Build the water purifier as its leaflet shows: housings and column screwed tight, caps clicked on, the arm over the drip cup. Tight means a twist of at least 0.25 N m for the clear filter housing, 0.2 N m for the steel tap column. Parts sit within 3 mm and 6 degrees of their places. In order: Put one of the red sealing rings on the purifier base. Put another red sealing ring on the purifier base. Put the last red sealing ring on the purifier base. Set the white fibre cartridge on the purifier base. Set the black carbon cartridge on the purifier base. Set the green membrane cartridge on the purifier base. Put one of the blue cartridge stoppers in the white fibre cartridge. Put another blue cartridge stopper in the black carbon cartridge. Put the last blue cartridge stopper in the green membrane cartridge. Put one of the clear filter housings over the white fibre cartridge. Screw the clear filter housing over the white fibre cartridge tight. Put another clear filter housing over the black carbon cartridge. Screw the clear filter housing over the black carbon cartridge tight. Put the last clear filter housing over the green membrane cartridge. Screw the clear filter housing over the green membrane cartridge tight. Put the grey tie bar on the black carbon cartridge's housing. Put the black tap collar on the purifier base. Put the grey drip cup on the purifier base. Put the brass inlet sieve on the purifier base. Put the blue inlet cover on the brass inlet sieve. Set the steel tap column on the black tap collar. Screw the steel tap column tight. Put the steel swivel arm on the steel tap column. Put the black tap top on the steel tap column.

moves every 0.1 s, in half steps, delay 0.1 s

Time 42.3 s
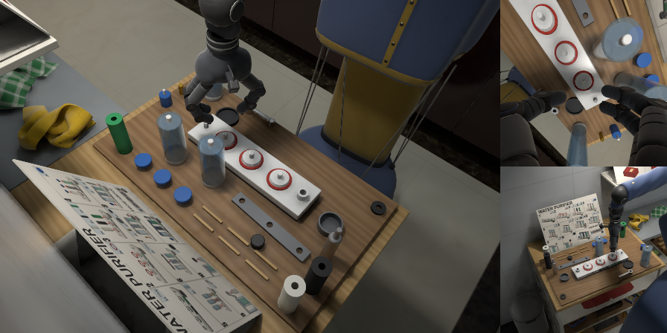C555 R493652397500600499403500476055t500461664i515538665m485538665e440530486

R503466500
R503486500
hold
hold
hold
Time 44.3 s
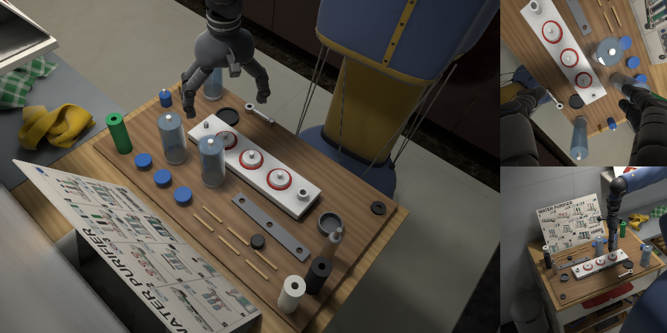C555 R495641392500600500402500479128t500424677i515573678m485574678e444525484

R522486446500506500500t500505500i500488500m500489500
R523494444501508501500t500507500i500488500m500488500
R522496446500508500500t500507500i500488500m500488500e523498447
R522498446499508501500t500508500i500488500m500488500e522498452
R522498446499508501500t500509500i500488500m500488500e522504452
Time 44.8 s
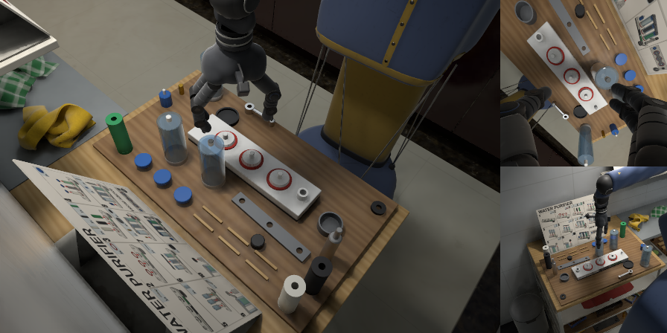C555 R500639377500600501401500486100t500433677i515555678m485556678e450523469

R523498447499506501500t500509500i500488500m500488500e520506453
R522498446499506499500t500509500i500488500m500488500e520508453
R523498444499508499500t500510500i500488500m500488500
R522498446499508501500t500510500i500488500m500488500
R522498446499508501500t500511500i500495500m500495500
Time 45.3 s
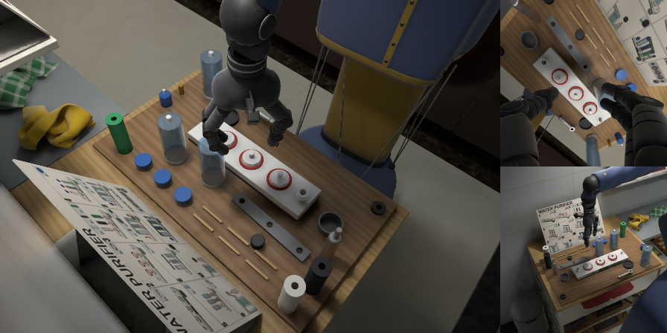C555 R505640362500600501400500493068t500448677i515538678m485539678e457524456

R525498446499506501500t500511500i500495500m500495500
R523498447499506501500t500512500i500498500m500497500
R522498446499508501500t500508500i500499500m500499500
R522498446499508499500t500506499i500494499m500493499
R522498446499508499500t500503500i500499500m500499500
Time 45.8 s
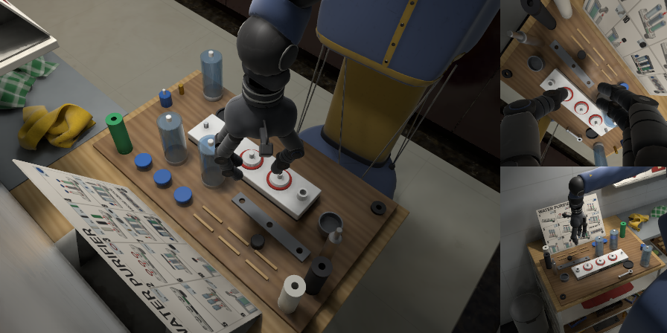C555 R510640347500600501400500500049t500462677i515533678m485534678e465526443

R522498446499508501500t500507498i500495499m500495499
R522498446499506501500t500515497i500491498m500491498
R522498446499506501500t500501500i500502500m500502500
R522498446499508501500
R523498447500508500500t500493502
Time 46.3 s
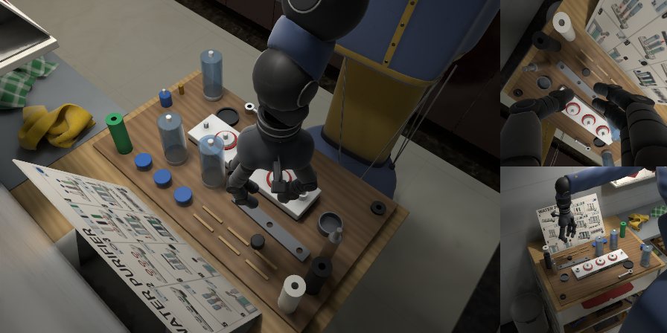C555 R516640332500600501400500507039t500468676i515530677m485530677e474528430

R522498446500508500500
R522498446499508501500e542510457
R522498446499506501500e553496459
R525498446499506501500e562488462
R525498446499508501500e556504459
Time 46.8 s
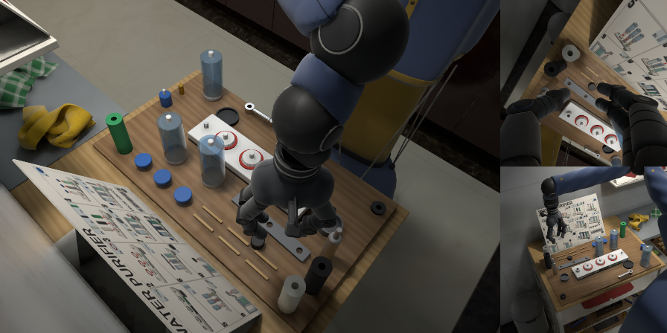C555 R521640317500600501401500514045t500465677i515533678m485533678e488528419

R522510446497508500500e545522457
R517526447497508500500e539536454
R519546452500506500500
R521560459499506501500
R515550473
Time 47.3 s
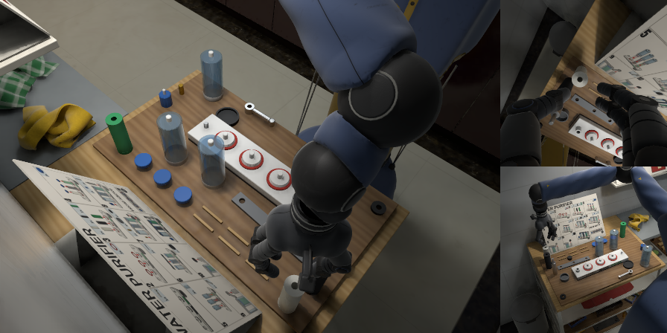C555 R526649303500600502402500520045t500465677i515533678m485533678e499537407

R507526487
R503508497
R503502500
hold
hold
hold
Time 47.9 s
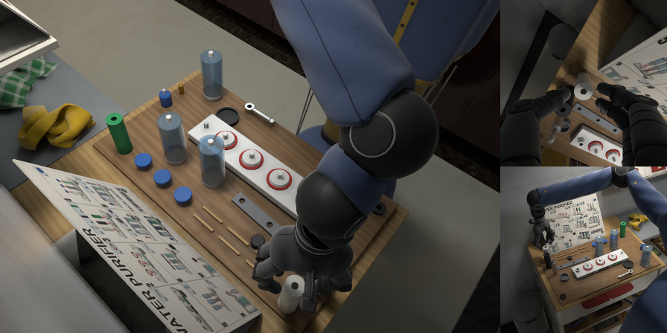C555 R527653301500600500402500521045t500465677i515533678m485533678e500540405

R506506503500502500500
R509516503
R509524503
R507524501
R504522501
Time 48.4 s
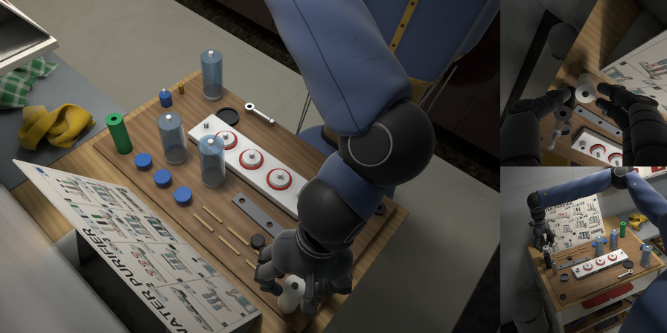C555 R528658301500600501402500522045t500465677i515533678m485533678e499543404

R504518501499500499500t500504500i500497500m500496500
R504512501t500505500i500496500
R501506501t500505500m500496500
R501502501t500505500i500496500m500496500
Rt500505500i500496500m500496500
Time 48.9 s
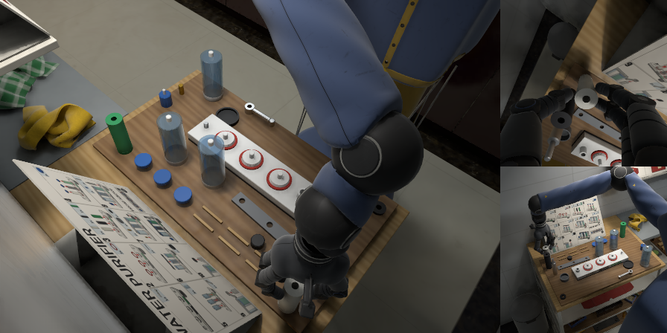C555 R528662301500600500402500522035t500471677i515529678m485529678e498545404

Rt500505500i500496500m500496500
Rt500505500i500496500m500496500
Rt500502499i500499500m500499500
Rt500506498i500496499m500496499
Rt500510496i500493498m500493498
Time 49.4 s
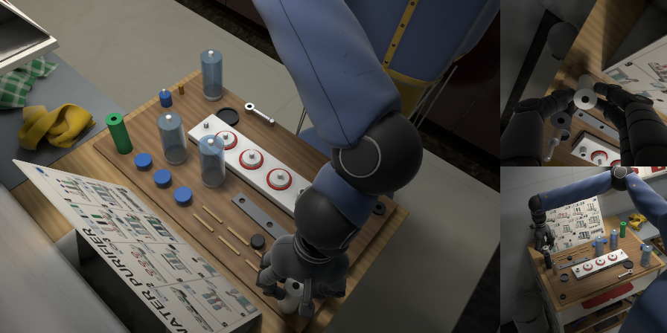C555 R528662301500600500402500522030t500474677i515527678m485526678e497545404

R503490500t500512496i500491497m500491497
R503474500i500490497m500490497
R503442500
R501412504
R502390516
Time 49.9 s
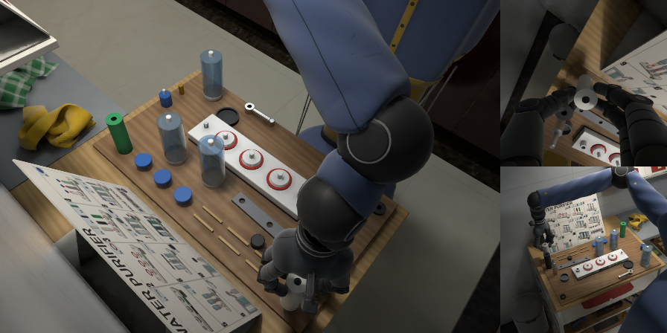C555 R528651301501600500402501522027t500476676i515526678m485526678e499538407

R501382531
R500390564
R497406592
R495438612e456426583
R498468620503498500500e452438584
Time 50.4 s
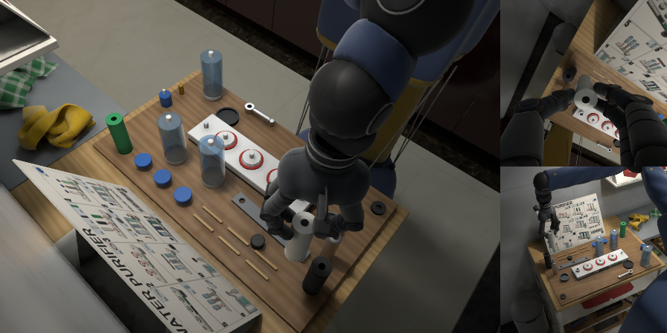C555 R527625320500600499402500522027t500476676i515526678m485526678e491518425

R501488623e438466579
R499502622e431486575
R496526622e428502569
R498548620e427518561
R500570612e430532546
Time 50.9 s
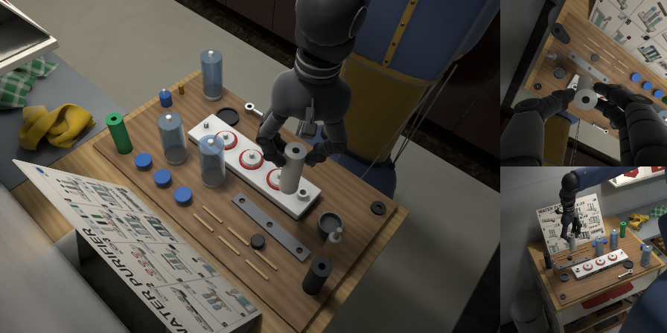C555 R526629353499600499402500521027t500476676i515526678m485526678e473513446

R502578599e438538532
R503560566e456532519
R502534535e476522507
R503518514e489514500
R504512504
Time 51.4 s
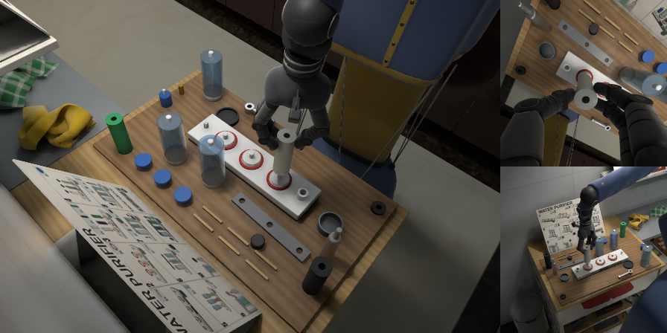C555 R525643369500600500402500521027t500476676i515526678m485526678e463519451

R504506501
R503502500
R501500501500498500500
hold
R503498500500500500500
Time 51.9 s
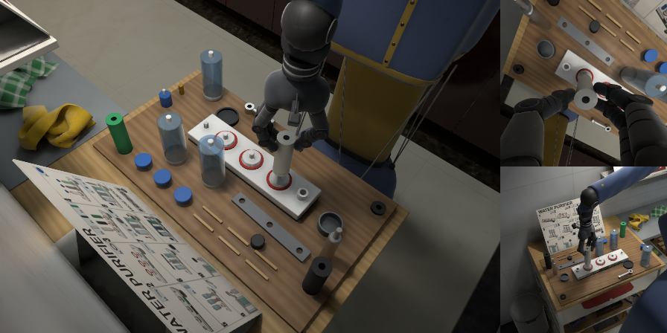C555 R525644369500600500402500520027t500476676i515526678m485526678e463520451

hold
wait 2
R504500501
R504504501
R504506501
R504506501
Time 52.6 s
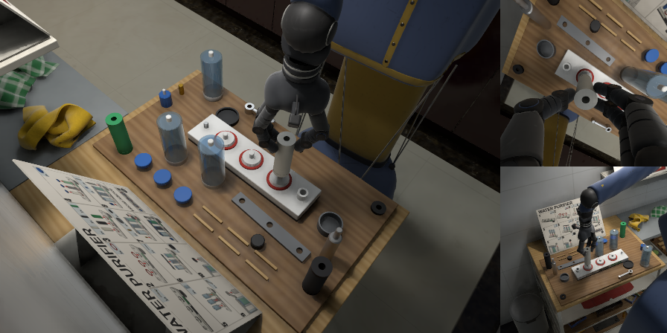C555 R526646369500600500402500520027t500476676i515526678m485526678e463521450

R503506500
R501506501
R501506501
R503506500
R503506500
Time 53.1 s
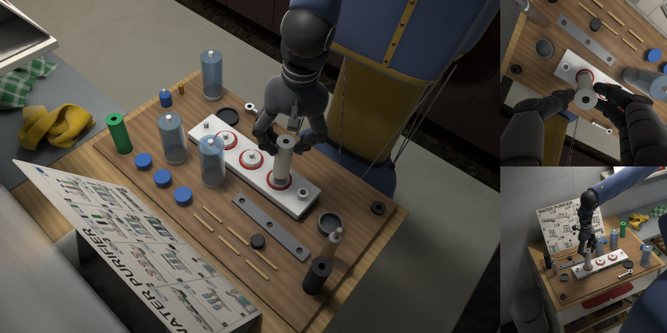C555 R526648369500600500402500520027t500476676i515526678m485526678e462522449

R503506500
R504506501
R504506501
R503508500
R503508500
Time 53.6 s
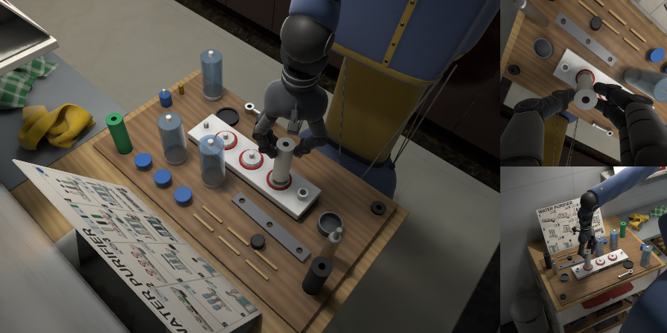C555 R526650369500600500402500520027t500476676i515526678m485526678e462524448

R503506500
R503504500
R501504501
hold
R503498500
R503498500
hold
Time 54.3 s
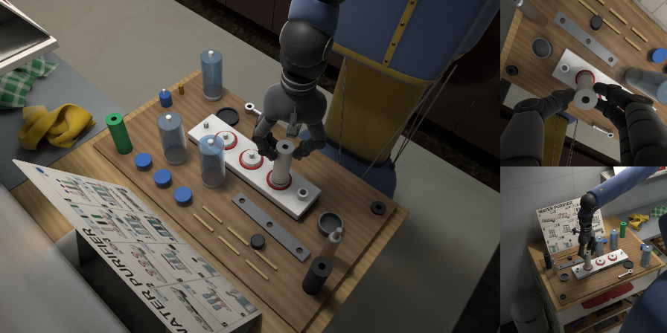C555 R526652369500600500402500520027t500476676i515526678m485525678e462525448

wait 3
Rt500509498i500492498m500492498
Rt500504499i500496499m500496499
Rt500499500i500501500m500501500
Rt500499500i500502500m500502500
Rt500498500i500503500m500503500
Rt500496500i500504500m500504500
Rt500494500i500505500m500505500
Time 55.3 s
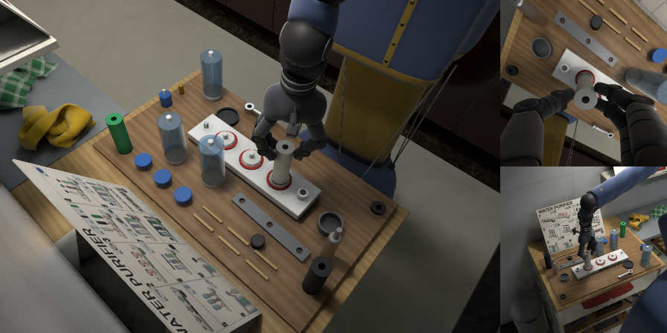C555 R526652369500600500402500520032t500473677i515528678m485528678e462525448

Ri500503500m500503500
Ri500501500
hold
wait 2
R504490501t500498500i500501500m500502500
R503478500
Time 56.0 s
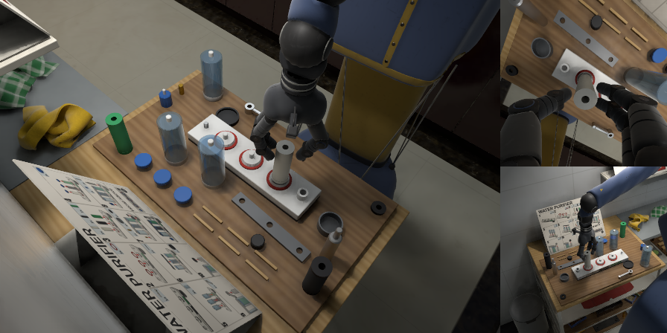C555 R526652369500600500402500520041t500467677i515532678m485531678e462524448

R506460491
R510448479
R516454452
R523468425
R527484403
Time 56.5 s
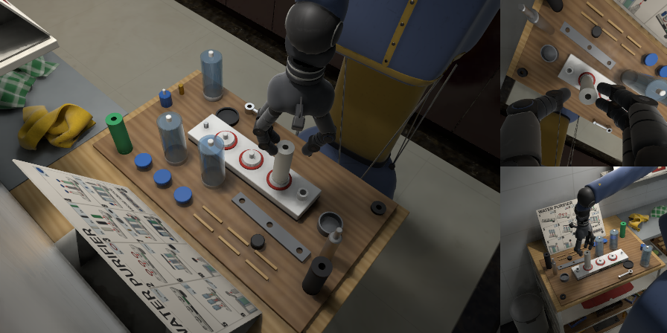C555 R528641361500600500402500520045t500466677i515533678m485533678e468520444

R531496393499500501500e562506427
R532500392
R531500393
R529510392
R528524393
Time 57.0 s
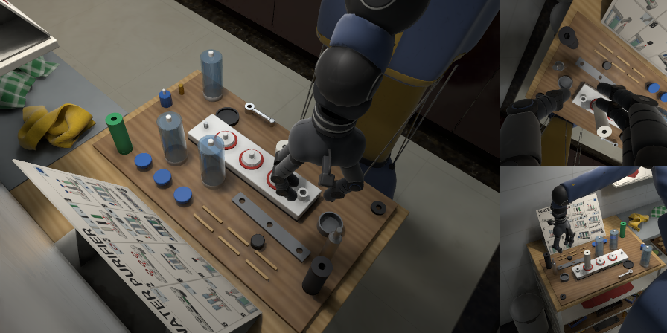C555 R535641332500600501402500520045t500466677i515533678m485533678e487524423

R528544405
R524556418
R516544446
R508524474
R503510494
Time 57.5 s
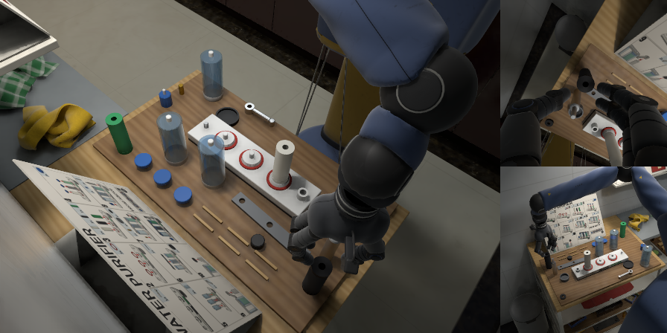C555 R541652311500600501402500520045t500466677i515533678m485533678e499534409

hold
R501500501499502501500
R503500500
hold
hold
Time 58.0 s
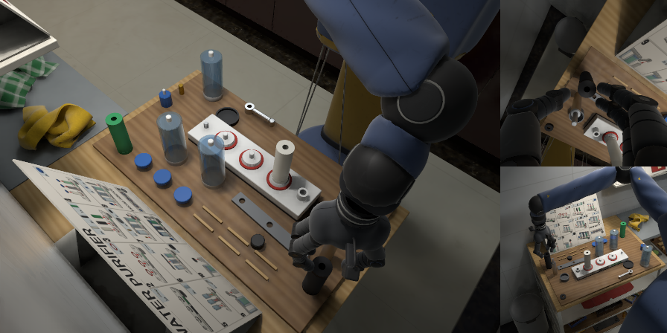C555 R541653310500600500402500521045t500466677i515533678m485533678e499534408

R500506500
R499516499
R499524499
R499526499
R500524500
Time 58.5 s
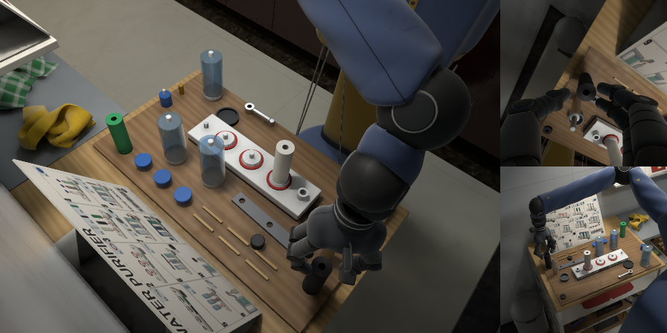C555 R540657310500600500402500521045t500466677i515533678m485533678e499537407

R503520500t500504500i500496500m500496500
R503514500t500505500m500495500
R501508501t500505500i500496500
Rt500505500i500496500m500495500
Rt500505500i500496500m500495500
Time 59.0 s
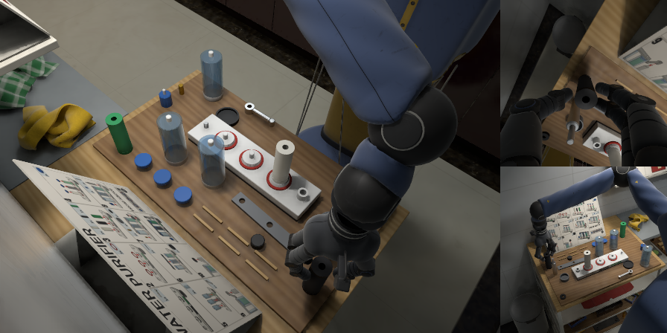C555 R540662310500600500402500521036t500470677i515529678m485529678e498540406

Rt500505500i500496500
Rt500501500i500496500m500500501
Rt500503499i500498500m500498500
Rt500507497i500495498m500494498
Rt500509497i500495498m500493497
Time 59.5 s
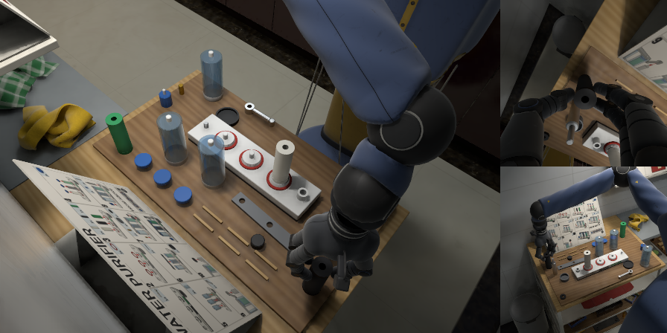C555 R540662310500600500402500521030t500473677i515526678m485526679e498539406

R503490500
R503474503i500494498m500493498
R499444513t500508498
R492414526t500509498
R478392554t500510497i500493498m500493498
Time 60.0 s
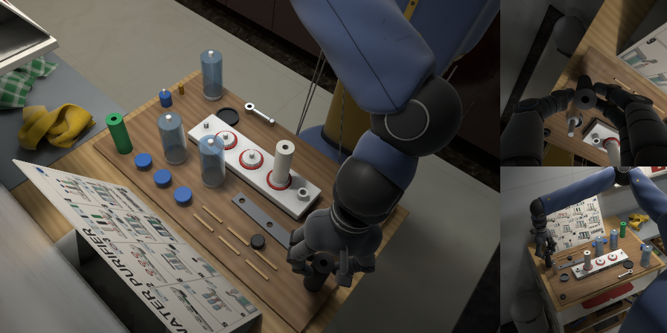C555 R539654311500600500402500521028t500474676i515526677m485525678e497533411

R467382583501500499500t500511496i500492498m500492498
R458378601t500512496i500491498m500491498e445418597
R454384608501498499500e448422606
R457404611
R457430611m500490497
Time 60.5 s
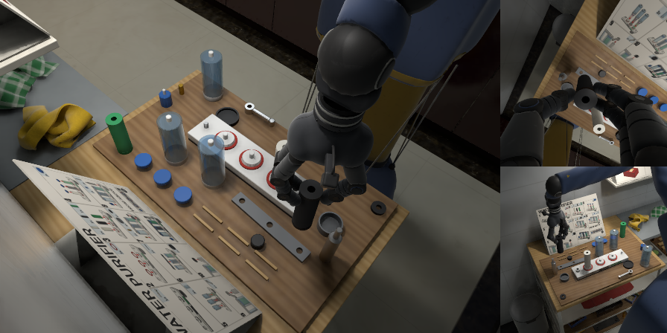C555 R529624336500600498402500520028t500475676i515526678m485525678e482512439

R457460608
R457486608
R457508611
R457526611e436510583
R459556603503498500500e437524568
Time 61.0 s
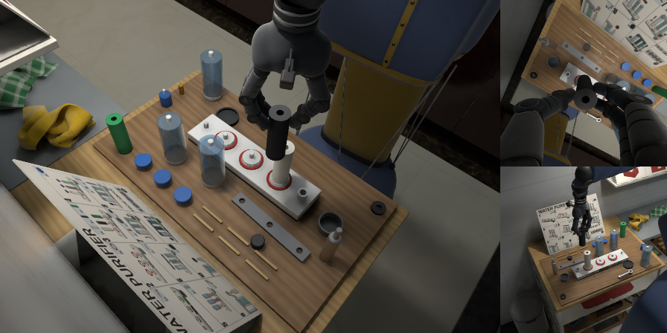C555 R517618365500600499402501520028t500475676i515526678m485525678e464509465

R468582588e437542548
R478596560e449552518
R491590533
R499560513
R501530504
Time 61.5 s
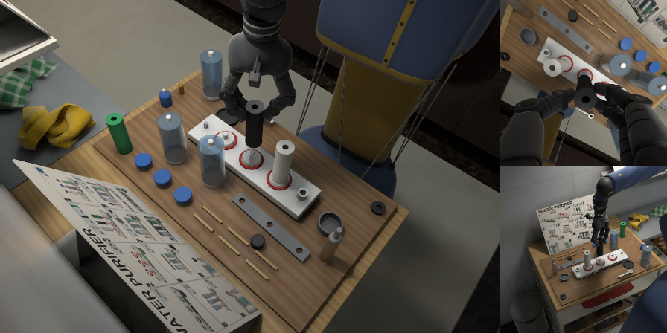C555 R510641382501600500402501519028t500475676i515526678m485525678e452520469

R503514503
R503510503
R503506500
R503502500
hold
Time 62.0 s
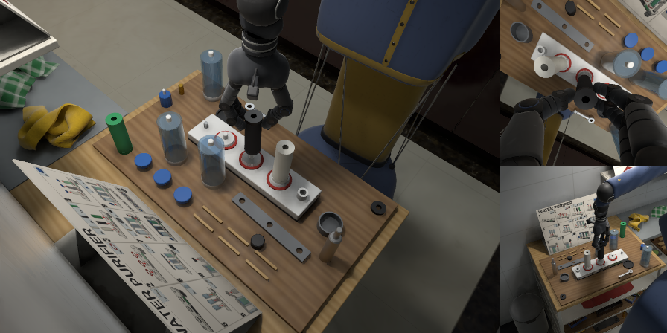C555 R509645383500600500402501519028t500475676i515526678m485525678e451522468

hold
hold
R503498500
R501500499501500501500
R501504499
R503506500
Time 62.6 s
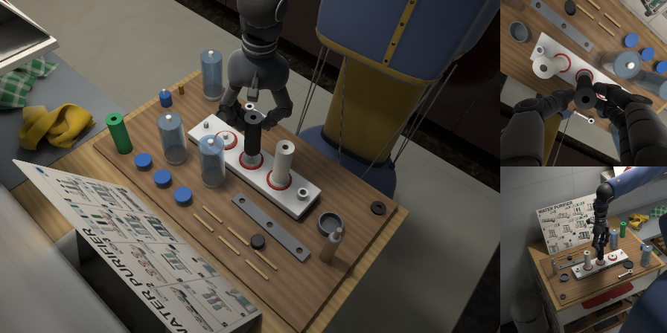C555 R509645382500600500402500519028t500475676i515526678m485525678e452522467

R503506500
R504506501
R504506501
R503506500
R503506500
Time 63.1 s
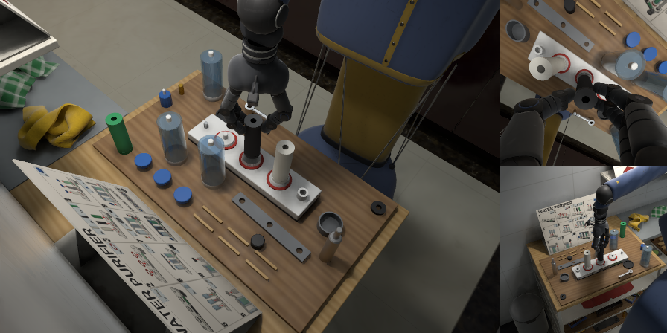C555 R509648382500600500402500519028t500475676i515526678m485525678e451523466

R503506500
R503506500
R501506501
R503506503
R504504501
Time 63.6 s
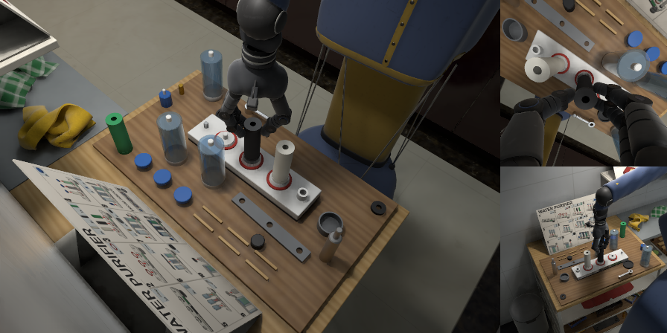C555 R509650383500600500402500519028t500475676i515526678m485525678e451525466

R503504500
R503506500
R503504500
hold
R503498500
hold
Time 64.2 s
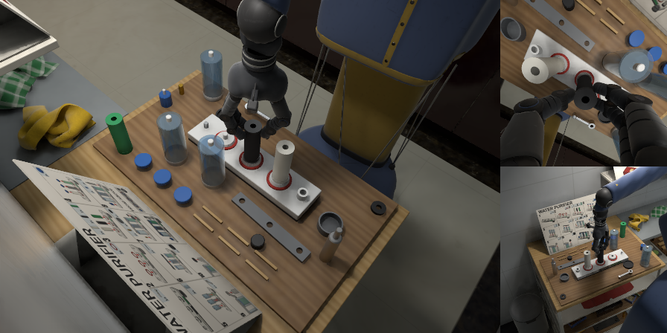C555 R509652382500600500402500519027t500475676i515525678m485525678e450526465

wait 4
Rt500505499i500495499m500495499
Rt500501500i500499500m500499500
Rt500499500i500502500m500502500
Rt500498500i500503500m500503500
Rt500496500i500504500m500504500
Rt500494500i500505500m500505500
Ri500503500
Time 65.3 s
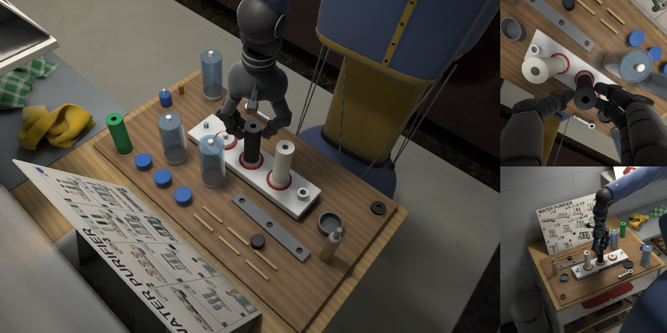C555 R509652382500600500402500519035t500471677i515529678m485529678e450526465

Rm500502500
hold
hold
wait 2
R501488501t500498500i500502500m500501500
R499476501
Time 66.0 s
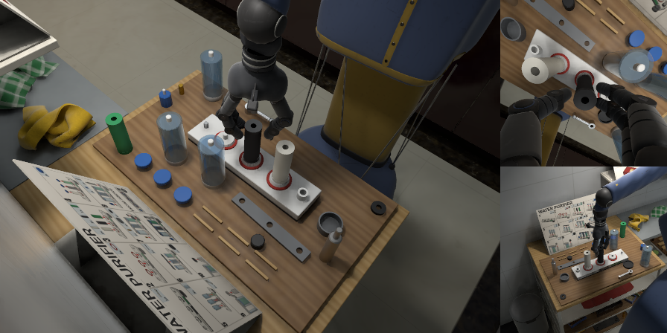C555 R509651382500600500402500519042t500467677i515531678m485532678e450525465

R485452505
R463434506499498501500m500501500
R434436511500494500500
R407454516500490500500e483488567
R391476517501490501500e477498564
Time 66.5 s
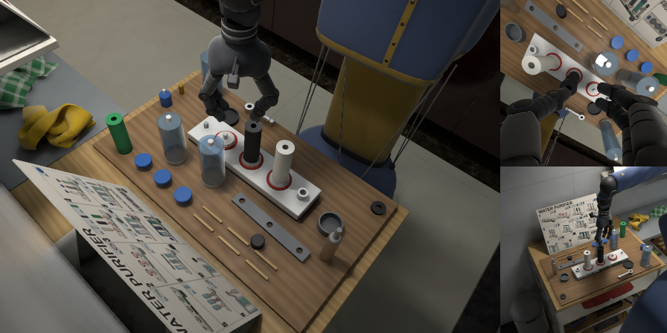C555 R495638385500600500401500515045t500465677i515533678m485533678e448520479

R389490517501490501500e476508557
R387498519501490501500e475514551
R387498519500490503500e478514548
R387498519500490503500e481514543
R387502519500490503500e482516536
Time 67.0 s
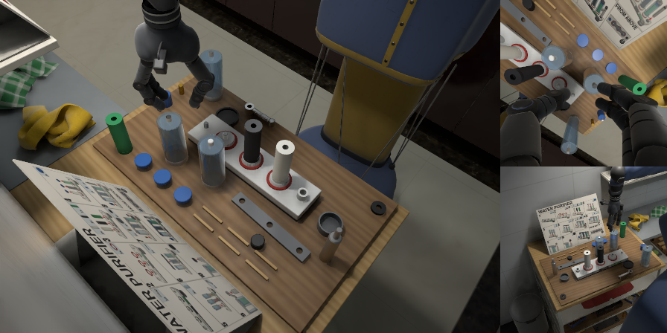C555 R463637390501600500400501505045t500465677i515533678m485533678e442523494

R387520519500490503500e481522529
R389540520500490503500
R397560517500492503500
R411568514500492503500
R444552509
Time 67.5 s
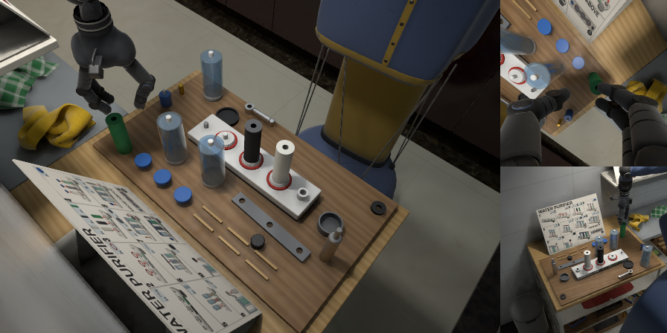C555 R434649394501600500400501497045t500465677i515533678m485533678e436531500

R475528506500498503500
R493508502
R500502500
hold
hold
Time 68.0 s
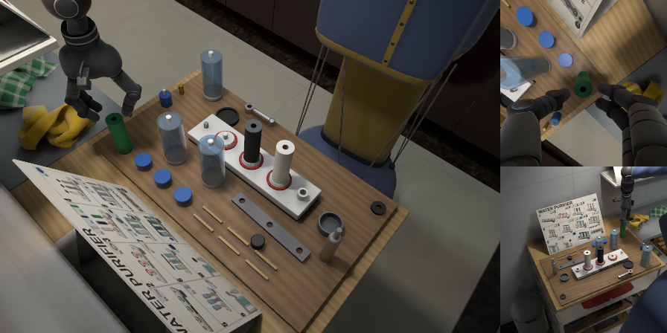C555 R430653395500600500400500496045t500465677i515533678m485533678e435534500

hold
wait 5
R504496501
hold
R503496500
hold
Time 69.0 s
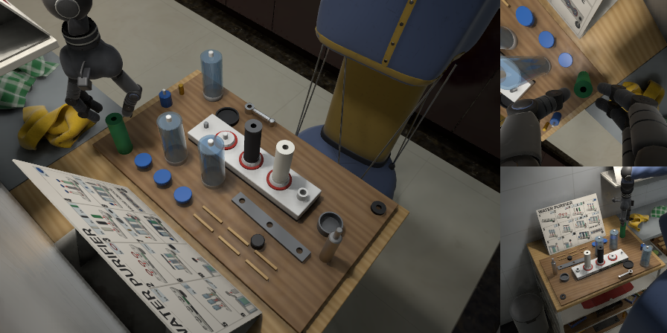C555 R430653395500600500400500496045t500465677i515533678m485533678e435534500

R504502499
R506512500500498500500
R508520500
R508524500
R507524498
R506522500e496512493
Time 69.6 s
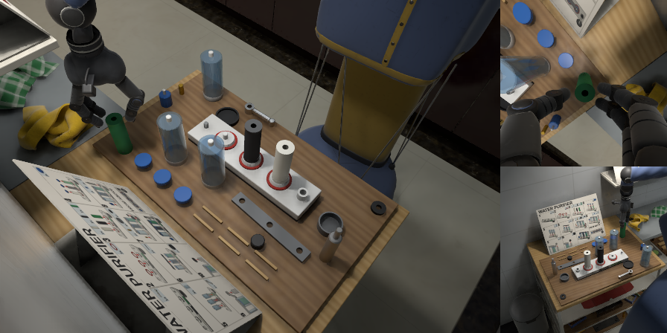C555 R431658395500600500400500495045t500465677i515533678m485533678e434537498

R504516501t500506500i500495500m500495500
R501510501
R501504501i500495500m500495500
Rt500506500i500495500m500495500
Rt500506500i500495500m500495500
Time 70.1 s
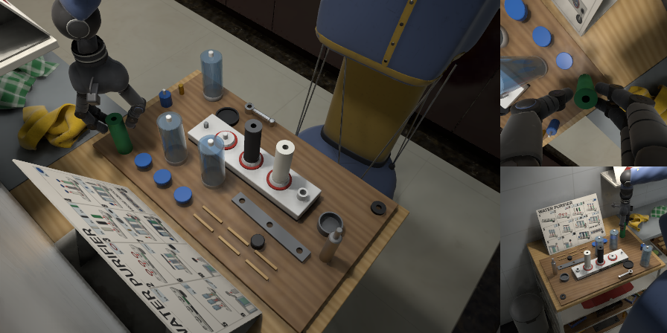C555 R431662395500600500400500495035t500471677i515528678m485528678e433538498

Ri500495500m500495500
Rt500501500i500499500m500499500
Rt500505498i500496499m500496499
Rt500510496i500493497m500493497
R503492500t500513495i500490497m500491497
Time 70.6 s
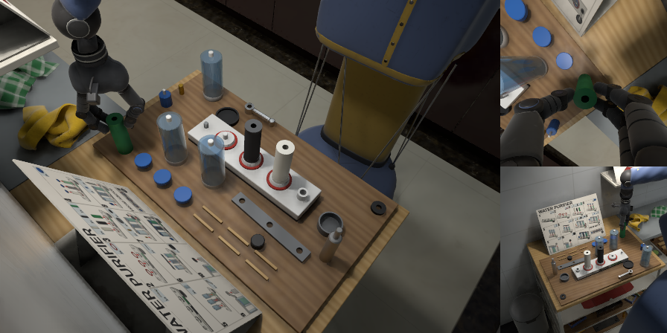C555 R431662395500600500400500495028t500475677i515526678m485525678e433538498

R503482500i500490497
R506458500m500491497
R508426500i500490497
R524396501
R552380501e529442514
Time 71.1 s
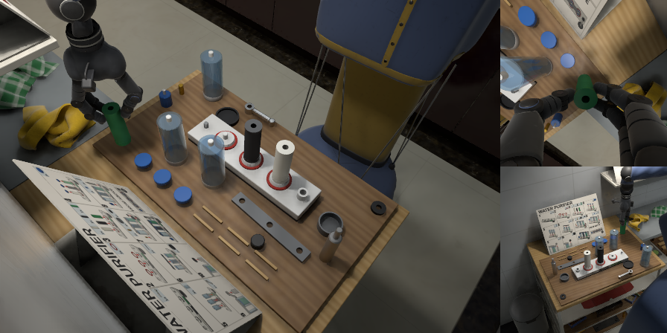C555 R433648395500600500400500495027t500475676i515526678m485525678e436531501

R582374501e537434511
R609376502501498501500e540434508
R625398504e534446502
R627434504e527462492
R625490504e512486481
